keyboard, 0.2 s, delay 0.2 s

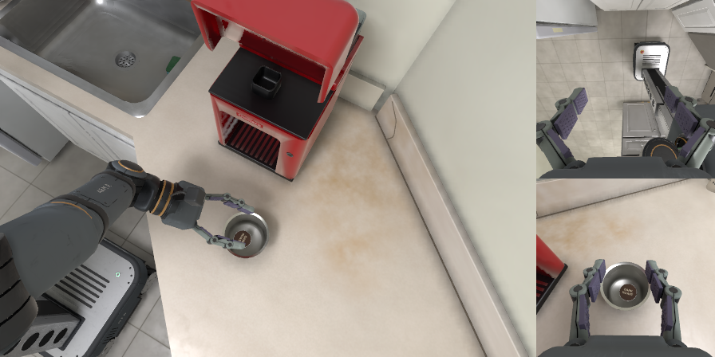R -24 638 135, 85 49 -20, -23 0 -97, 60. L -845 333 435, 0 100 0, 88 0 -48, 106. Camera 1688, 5 94 35, 100 -5 0

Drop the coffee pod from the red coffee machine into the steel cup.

R> a3 r2 w1 L> a1 w1
